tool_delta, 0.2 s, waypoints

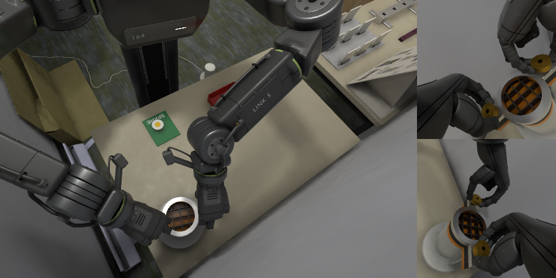R -64 547 49, 0 100 0, 93 0 -38, 18, tips 12 24 104, 21 56 106, 5 54 105, -8 34 49, -18 34 44. L 44 549 75, 0 100 0, -16 0 99, 19, tips 13 -24 104, 20 -54 105, 5 -56 105, -8 -33 50, -18 -33 45. Base. Camera 722, 9 90 42, 99 -10 0

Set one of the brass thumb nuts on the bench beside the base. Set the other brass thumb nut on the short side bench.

R501500499500500500485t502513497i498490497m500495498r500501499l500500499 L500500498500500505485t502485495i499508498m500507497r500500499l500500499 B500500500
